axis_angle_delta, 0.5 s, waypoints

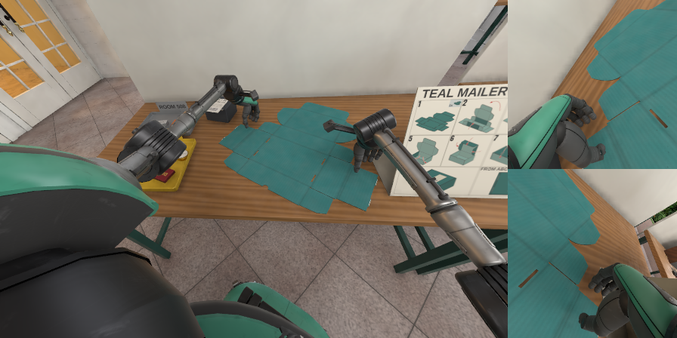R 634 -20 815, -8 -16 -98, 100 -6 -7, 45, tips 15 17 124, 21 77 125, 4 77 126, -12 78 122, -27 80 109. L 668 429 820, -7 0 -100, -100 6 7, 45, tips 15 -17 124, 21 -77 126, 4 -77 125, -12 -78 122, -28 -79 109. Base. Head 32 43. Camera 132 44 1275, 52 39 -76, 52 -85 -8

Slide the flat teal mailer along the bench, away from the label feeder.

right position: 0.0 0.0 0.0; gripper: 4.5; thumb: 0.0 0.0 0.0; index: 0.0 0.0 0.0; middle: 0.0 0.0 -0.1; little: 0.0 0.0 0.0
left position: 0.0 0.0 0.0; rotation: 0.85 0.49 -0.17 0.1; gripper: 4.5; thumb: 0.0 0.0 0.0; index: 0.0 0.0 0.0; middle: 0.0 0.0 0.0; ring: 0.0 0.0 0.0; little: 0.0 0.0 0.0
base: 0.0 0.0 0.0
head: -0.1 0.0
